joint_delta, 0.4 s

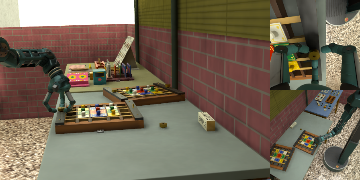R joints -50 10 75 -40 -86 -88, 361 228 46, 0 0 -100, -79 62 0, 37, tips 0 -26 136, 23 13 136, -24 14 136. Torso joints 828. Base. Camera 418 -1407 438, 16 97 -19, 99 -17 -3

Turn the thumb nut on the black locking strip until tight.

R542408617619782052487t500506500i496497500m505497500 B500500500
